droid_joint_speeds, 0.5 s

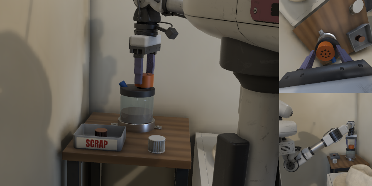R joints 32 121 -96 64 -59 98 165, 838 26 998, 1 1 -100, -73 68 0, 70. Torso joints 484. Base. Camera -268 428 1221, 92 -32 -22, -32 -95 4

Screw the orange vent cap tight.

[0.16, 0.03, 0.44, 0.14, -0.21, 0.12, -0.64, 0.25, 0.000, 0.000, 0.000, 0.000]
